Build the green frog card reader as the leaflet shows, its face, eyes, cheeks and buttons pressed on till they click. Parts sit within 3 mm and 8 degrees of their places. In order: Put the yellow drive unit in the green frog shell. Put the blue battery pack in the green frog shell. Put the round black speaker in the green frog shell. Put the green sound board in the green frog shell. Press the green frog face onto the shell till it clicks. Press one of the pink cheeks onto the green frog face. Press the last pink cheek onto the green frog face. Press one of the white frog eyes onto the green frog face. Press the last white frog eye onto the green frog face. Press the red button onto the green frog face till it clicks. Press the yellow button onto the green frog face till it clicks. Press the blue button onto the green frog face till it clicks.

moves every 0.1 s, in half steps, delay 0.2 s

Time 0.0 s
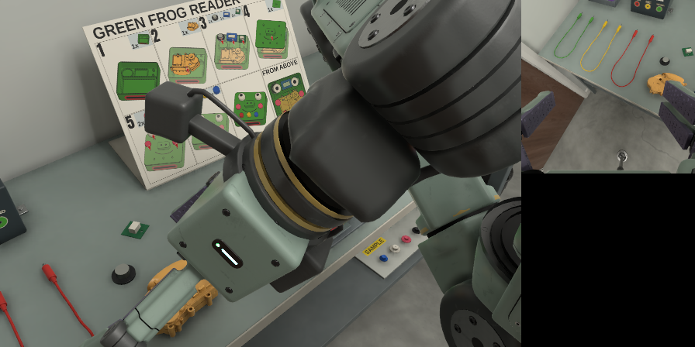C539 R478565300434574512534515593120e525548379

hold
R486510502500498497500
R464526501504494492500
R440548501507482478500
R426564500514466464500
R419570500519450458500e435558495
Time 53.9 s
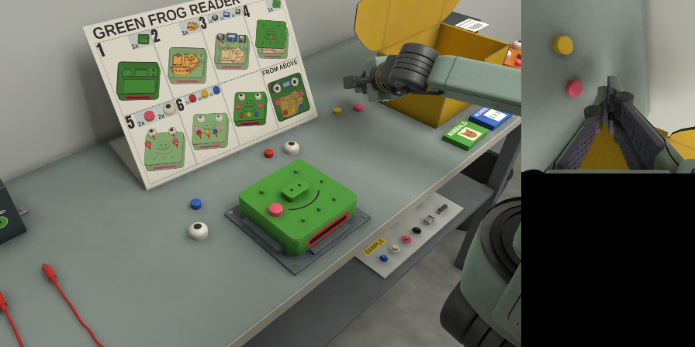C539 R555623478485558580489418557000e631584367

R497512515
R495524528
R494538526
R497544515
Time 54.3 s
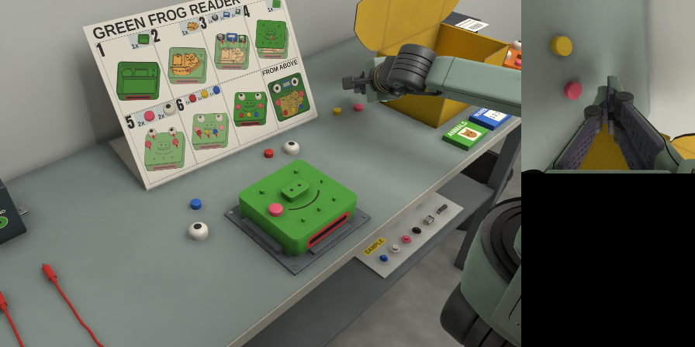C539 R555625480484558580489418557000e631585368

R500532500
R502514487
R505500472
R508498459
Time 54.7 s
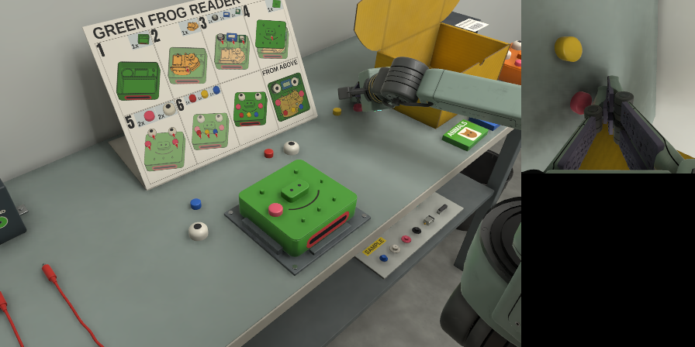C539 R554632482484558580489418557000e629590371

R508500451e522496471
R510502450e526492465
R511504448
R510504450500500500500
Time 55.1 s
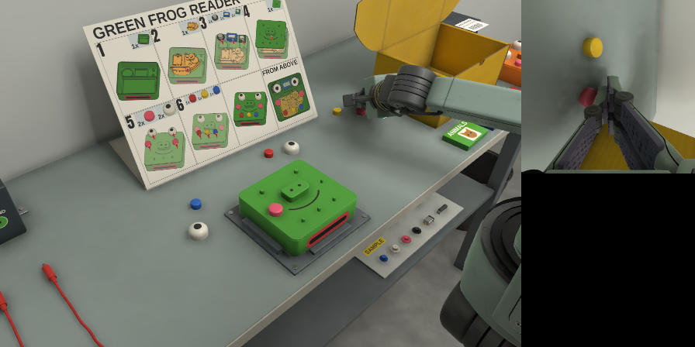C539 R556631474484557580489418556000e633590366

R508502451
R508502454
R507504465
R503504479
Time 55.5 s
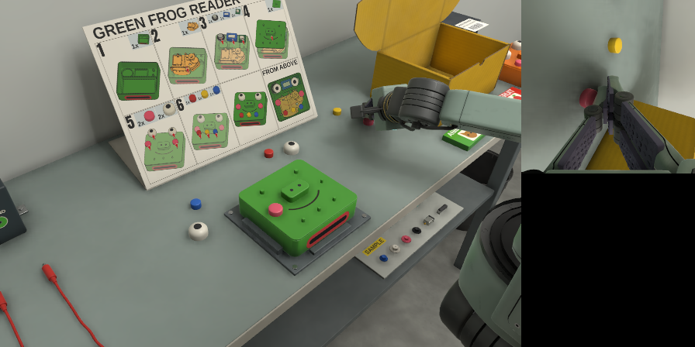C539 R558631463484557581489418556000e638590359

R502504490
hold
R500504500
hold
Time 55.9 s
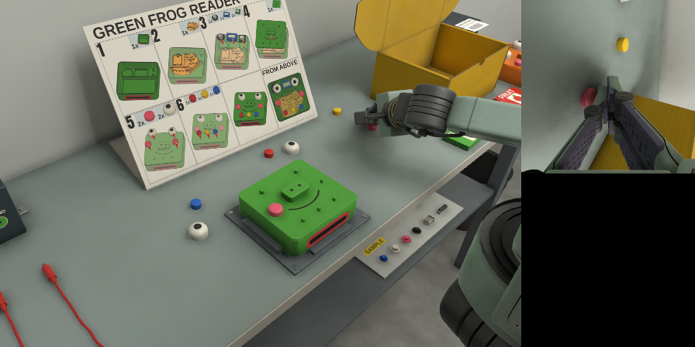C539 R559631459484557581489418556000e640590355

R498502501
R498488504
R498472507496504498540
R503456503482516494540
R504450492465528493540
R502454477452534509540
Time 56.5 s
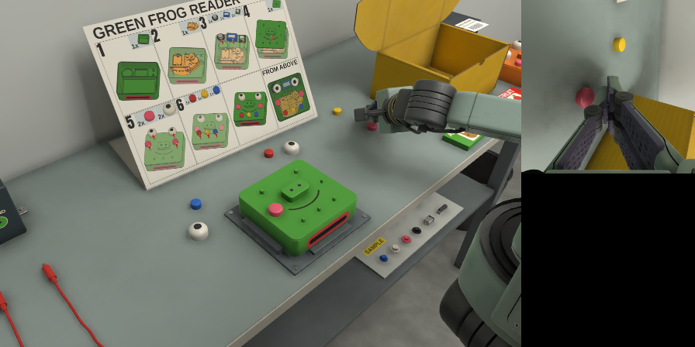C539 R559629460485558580489418557000e639587356

R500468466445532525500
R501488467437526527500
R499500474432516521500
R496506485451506510500
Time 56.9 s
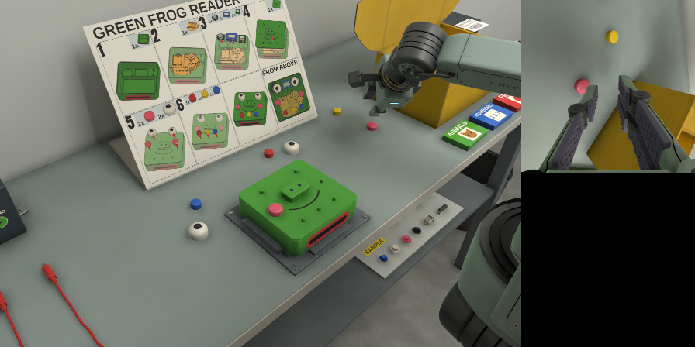C539 R559621456496579561507439579030e632573362

hold
R499500498496500501500
hold
R501500502
